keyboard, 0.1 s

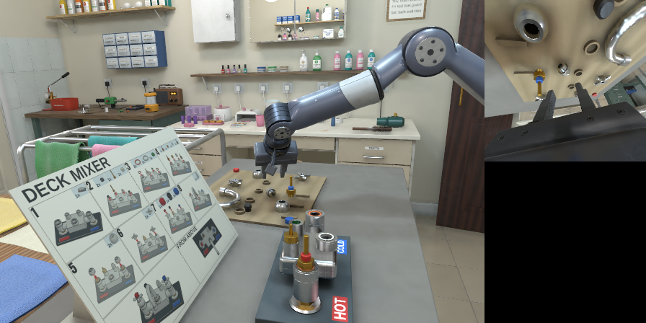R 75 332 992, -3 79 61, -100 0 -5, 41. Base. Camera 416, -1 28 96, 100 4 0

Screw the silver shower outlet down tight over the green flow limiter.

> a1 f5 w1 i2 q5 j1
